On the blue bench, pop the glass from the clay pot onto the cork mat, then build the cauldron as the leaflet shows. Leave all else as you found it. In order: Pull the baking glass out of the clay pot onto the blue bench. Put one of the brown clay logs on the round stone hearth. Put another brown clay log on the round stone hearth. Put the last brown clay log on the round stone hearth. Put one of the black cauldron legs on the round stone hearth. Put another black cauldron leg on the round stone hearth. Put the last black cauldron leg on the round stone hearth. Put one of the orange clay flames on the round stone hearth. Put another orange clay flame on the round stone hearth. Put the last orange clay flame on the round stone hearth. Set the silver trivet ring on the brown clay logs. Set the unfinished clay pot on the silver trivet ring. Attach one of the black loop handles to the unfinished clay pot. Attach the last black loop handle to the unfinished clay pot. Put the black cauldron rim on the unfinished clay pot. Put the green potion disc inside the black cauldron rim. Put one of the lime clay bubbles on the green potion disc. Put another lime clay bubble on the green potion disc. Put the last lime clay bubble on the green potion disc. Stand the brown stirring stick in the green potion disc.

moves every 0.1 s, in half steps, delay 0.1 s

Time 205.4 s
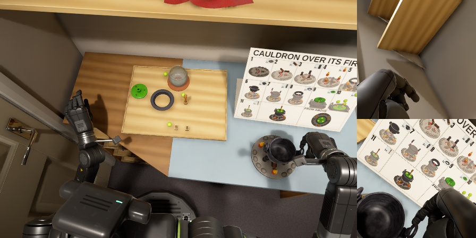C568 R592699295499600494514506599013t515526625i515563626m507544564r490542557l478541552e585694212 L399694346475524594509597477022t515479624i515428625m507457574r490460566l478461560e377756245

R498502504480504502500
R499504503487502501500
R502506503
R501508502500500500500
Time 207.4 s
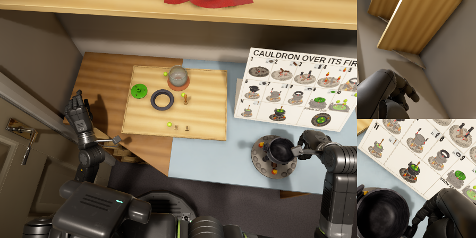C568 R592703296498599485516515598013t515526625i515564626m507544564r490542557l478541552e586691214 L399694346475524594509597477022t515479624i515428625m507457574r490460566l478461560e377756245

Rt500498500i500501500
Rt500498500i500502500
Rt500497500i500503500
Rt500493500i500509500m500500502r500500502l500500502
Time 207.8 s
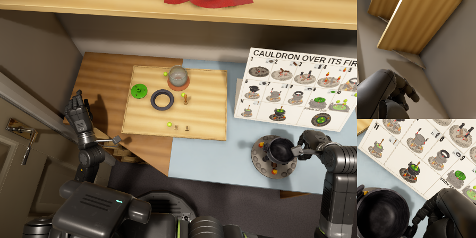C568 R592703296498599485516515598017t515523625i515566626m507544564r490542557l478541552e586691214 L399694346475524594509597477022t515479624i515428625m507457574r490460566l478461560e377756245

Rt500495500r500497503
Rt500498500m500499507r500499506l501498505
Rm499499507
Rm499500506r500500503l500499504
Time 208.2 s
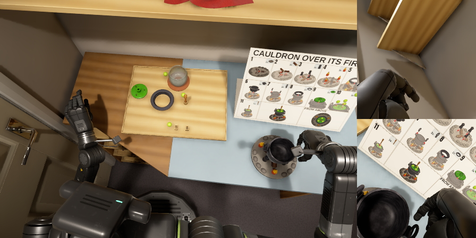C568 R592703296498599485516515598025t515518625i515574626m507544567r490540561l478540555e586691214 L399694346475524594509597477022t515479624i515428625m507457574r490460566l478461560e377756245

Rr500500502l500500502
Rm500500502r500500502l500500502
hold
Rm500500501r500500501
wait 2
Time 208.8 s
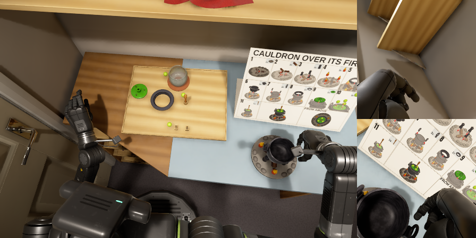C568 R592703296498599485516515598025t515519625i515575626m506543574r490540566l478539560e586691214 L399694346475524594509597477022t515479624i515428625m507457574r490460566l478461560e377756245

R498472501
R493450504
R466452517500496500500e507482533
R436472533501492502500
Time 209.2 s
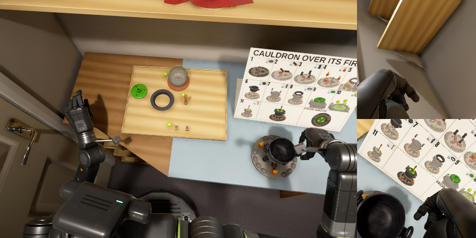C568 R591697297498599485515515598025t515519625i515575626m506543574r490540566l478539560e587689216 L399694346475524594509597478022t515479624i515428625m507457574r490460566l478461560e377756245

R412486544503490501500
R401496548503488501500
R397504550504486502500
R398506552504486502500
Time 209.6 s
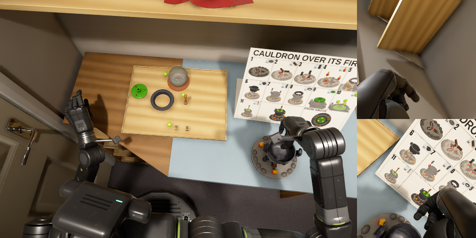C568 R573695306498599486507514599025t515519625i515575626m506543574r490540566l478539560e588684223 L399694346475524594509597477022t515479624i515428625m507457574r490460566l478461560e377756245

R397508550504486502500
R397508550504484502500
R396510551505482504500
R397510550505482504500
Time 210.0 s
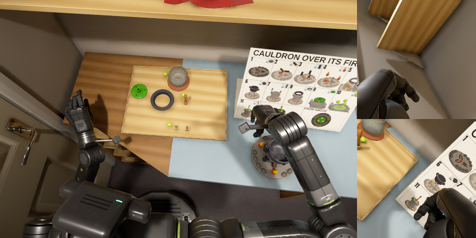C568 R551697317498599488496512599025t515519625i515575626m506543574r490540566l478539560e589675233 L399694346475524594509597477022t515479624i515428625m507457574r490460566l478461560e377756245

R397510550505482504500e483456567
R399510549504482502500e480452569
R397510550506482503500e473454573
R397512550506482503500
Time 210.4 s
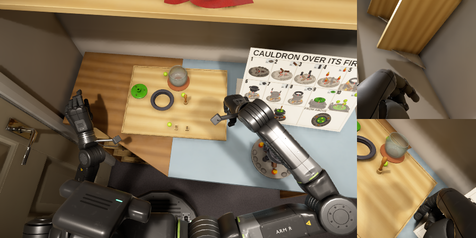C568 R530700328498600490482509598025t515519625i515575626m506543574r490540566l478539560e586666248 L399694346475524594509597477022t515479624i515428625m507457574r490460566l478461560e377756245

R400512551505482504500
R400512551505484504500
R398512552506484503500
R397514550506484503500e443480581
